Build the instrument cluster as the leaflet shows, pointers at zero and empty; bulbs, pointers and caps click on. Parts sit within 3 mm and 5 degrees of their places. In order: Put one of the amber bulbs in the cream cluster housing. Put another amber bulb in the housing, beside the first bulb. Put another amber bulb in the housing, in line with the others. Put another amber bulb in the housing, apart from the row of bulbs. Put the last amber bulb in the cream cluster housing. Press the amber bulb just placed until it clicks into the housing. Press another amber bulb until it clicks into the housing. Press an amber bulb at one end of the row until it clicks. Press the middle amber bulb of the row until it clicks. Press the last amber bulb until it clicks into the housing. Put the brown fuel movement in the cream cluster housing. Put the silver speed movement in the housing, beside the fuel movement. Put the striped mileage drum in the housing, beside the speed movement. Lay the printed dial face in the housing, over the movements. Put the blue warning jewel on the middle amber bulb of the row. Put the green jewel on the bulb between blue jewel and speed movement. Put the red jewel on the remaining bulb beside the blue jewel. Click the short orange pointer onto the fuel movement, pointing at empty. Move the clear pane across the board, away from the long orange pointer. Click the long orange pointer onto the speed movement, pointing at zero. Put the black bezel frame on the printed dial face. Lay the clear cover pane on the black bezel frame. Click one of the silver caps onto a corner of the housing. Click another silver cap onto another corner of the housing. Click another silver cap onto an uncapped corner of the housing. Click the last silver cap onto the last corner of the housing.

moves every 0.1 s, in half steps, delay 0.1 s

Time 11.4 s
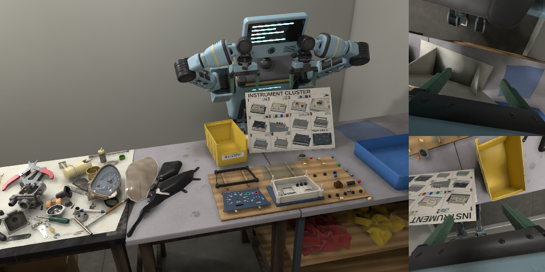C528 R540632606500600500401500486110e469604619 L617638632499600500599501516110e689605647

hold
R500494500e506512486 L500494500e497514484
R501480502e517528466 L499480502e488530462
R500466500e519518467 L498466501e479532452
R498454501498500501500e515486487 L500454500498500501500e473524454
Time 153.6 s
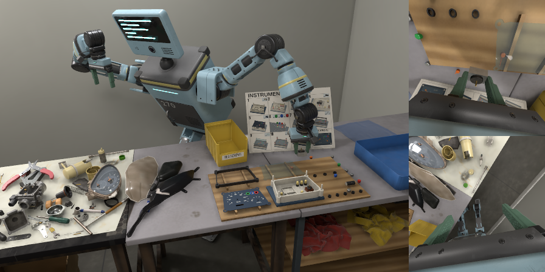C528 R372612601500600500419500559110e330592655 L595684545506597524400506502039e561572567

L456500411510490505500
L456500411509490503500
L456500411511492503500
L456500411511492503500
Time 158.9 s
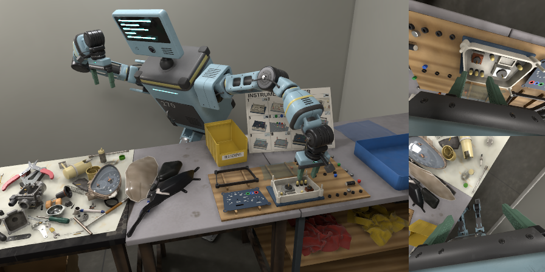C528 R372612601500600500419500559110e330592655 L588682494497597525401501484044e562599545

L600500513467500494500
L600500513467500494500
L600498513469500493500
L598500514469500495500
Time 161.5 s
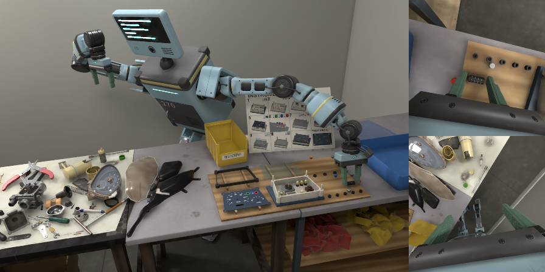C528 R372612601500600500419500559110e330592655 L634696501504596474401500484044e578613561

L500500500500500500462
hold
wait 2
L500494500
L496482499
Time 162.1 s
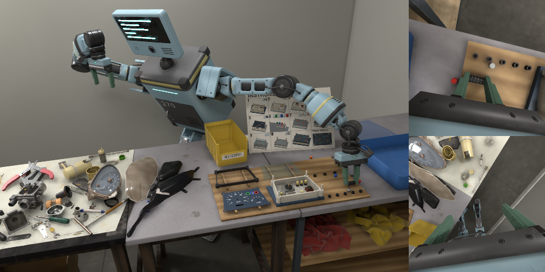C528 R372612601500600500419500559110e330592655 L634696501504596474401500484033e578612561

L484464496
L465444490
L442440482
L419454475
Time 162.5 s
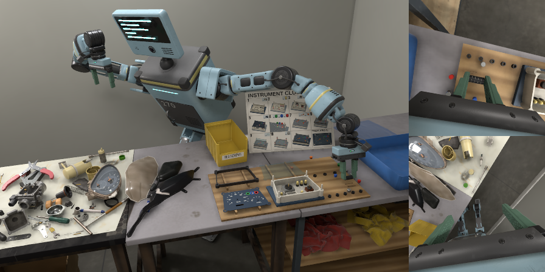C528 R372612601500600500419500559110e331592654 L626685498505596474401501484033e576600564

L403472471
L399488470
L398496468
L399500470
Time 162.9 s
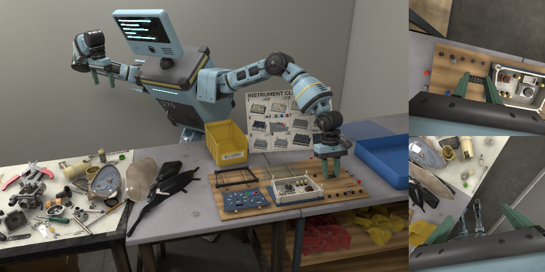C528 R372612601500600500419500559110e330592654 L607682492505596474401501485033e571589563

L399500470
L399500470
L403500471
L415500474
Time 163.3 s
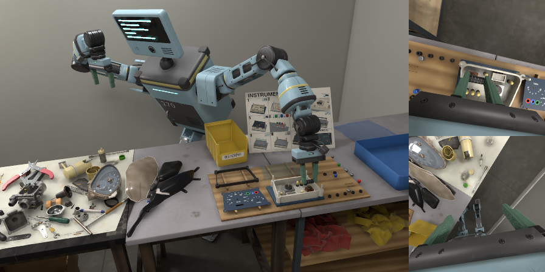C528 R372612601500600500419500559110e330592654 L584682486505596474401501485033e562582557

L433506481
L457516488
L477522492500498500500
L491526499
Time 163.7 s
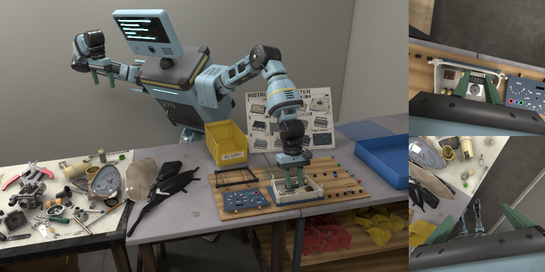C528 R372612601500600500419500559110e330592655 L571685482505596474401501484033e553580550

L500520500
hold
L500502500
hold
hold
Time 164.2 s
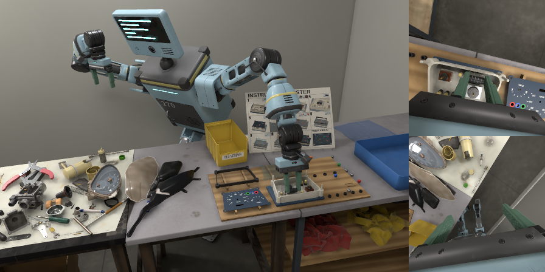C528 R372612601500600500419500559110e330592655 L571688482505596474401501484033e554581549

hold
L500506500501502502500
L500510500
L500508500
L500504500
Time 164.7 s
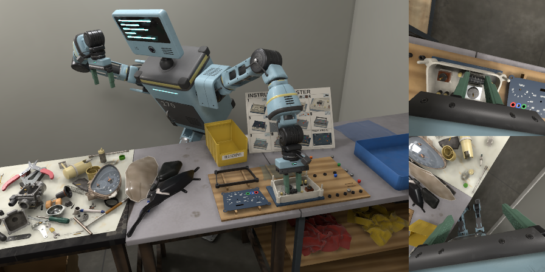C528 R372612601500600500419500559110e330592655 L571689482504597474401500485033e555582549

hold
L500502500
hold
hold
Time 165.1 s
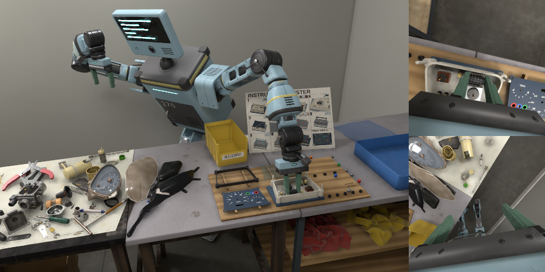C528 R372612601500600500419500559110e330592655 L571690482504597474401500485033e555583549

L499500498
hold
L500502500
L501502502
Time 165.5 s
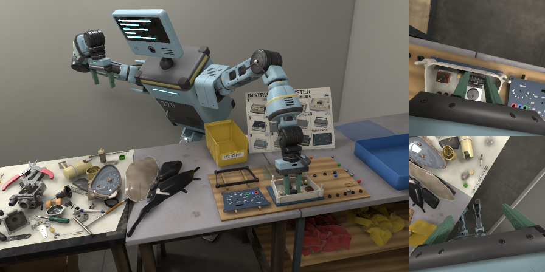C528 R372612601500600500419500559110e330592655 L571690481504597474401500485033e555583548

L501504502
L500506500
hold
hold
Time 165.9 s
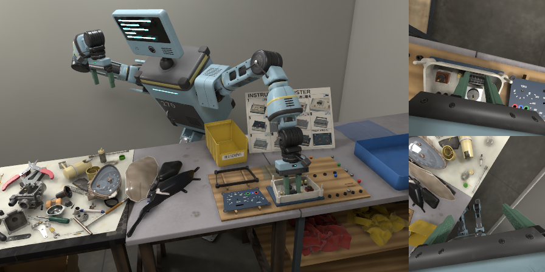C528 R372612601500600500419500559110e330592655 L571691482504597474401500485033e555583548

hold
L500500500500500500510
L500500500500500500505
hold
hold
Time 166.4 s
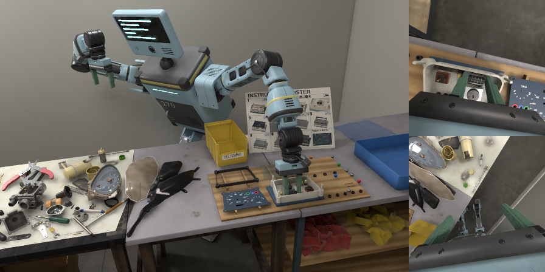C528 R372612601500600500419500559110e330592655 L571691482504597474401500485038e555583548

L500498500
L500488500
L498476501500502500500
L488462502501510498500
L475456501505522494500
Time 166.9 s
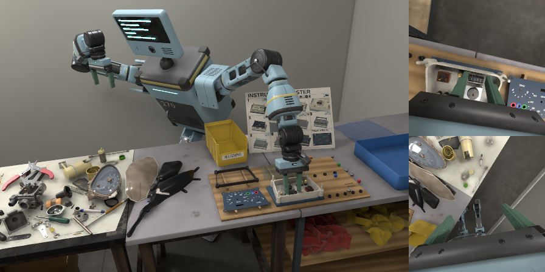C528 R372612601500600500419500559110e330592655 L571688482504596474401500486038e555582549

L460466500508538491500
L448484501512550490500
L440496504512558490500
L436500503512562490500
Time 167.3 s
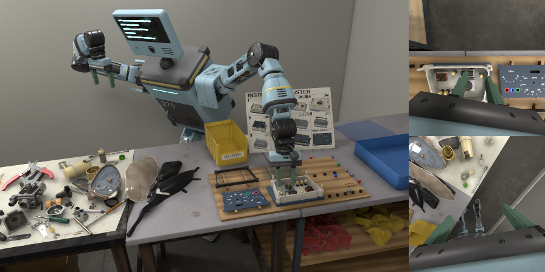C528 R372612601500600500419500559110e330592655 L562681482503598479401506513038e551577551

L434500502512564490500e483498486
L434500503512562492500e483500486
L434500503513562494500
L434500503511564495500
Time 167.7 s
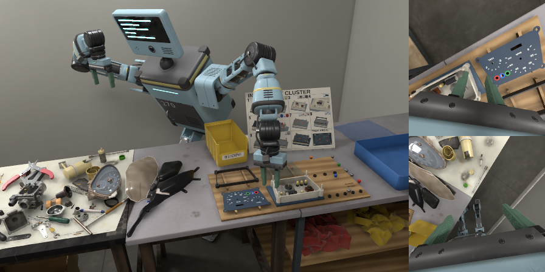C528 R372612601500600500419500559110e330592655 L548681483502599486419510558038e548576548

L436500503511564496500
L436500503512562498500
L440502502510558499500
L448504501508550500500
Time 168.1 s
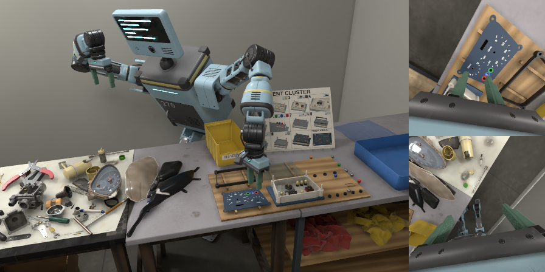C528 R372612601500600500419500559110e330592655 L532681484501600495461505592038e546580544

L465518502506534500500
L479530500502520501500
L489534499501510502500
L498528499
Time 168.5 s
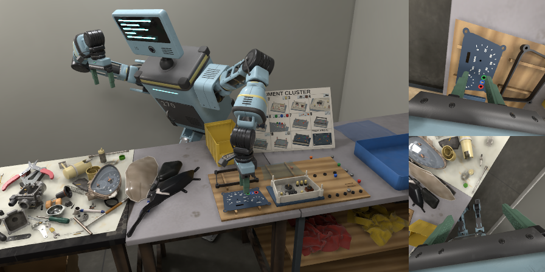C528 R372612601500600500419500559110e330592655 L525686484501600499484501599038e546584541

L500514500
hold
hold
hold
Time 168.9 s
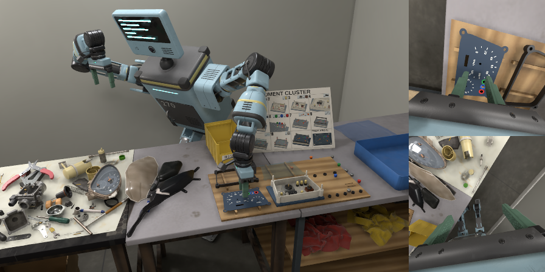C528 R372612601500600500419500559110e330592655 L524689484501600499485501599038e546585540

hold
L500502500500500500540
L500504500500500500540
L500504500500500500540
L500502500500498500540
L500502500500498500540
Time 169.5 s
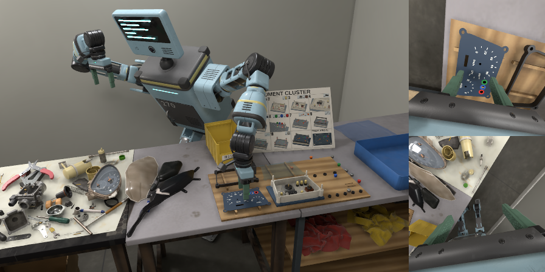C528 R372612601500600500419500559110e330592655 L525689484501600499485501599074e546586540

L500504500500500500529
L500510500
L500518500e491506490
L500522500
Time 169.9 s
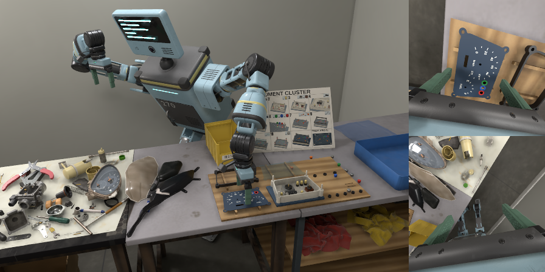C528 R372612601500600500419500559110e330592655 L525691484501600499484501599110e546586539

L501522502
L500520500
L500516500
L500510500
